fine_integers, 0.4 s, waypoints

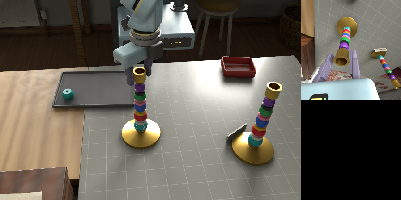R 703 -41 213, 0 1 -100, -60 80 0, 44. Camera 1293 -91 656, -74 8 -67, 10 100 0
70311,-4110,21338,-9905,29781,86,4379

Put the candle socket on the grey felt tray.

71957,-3833,21304,3715,31213,63,4296
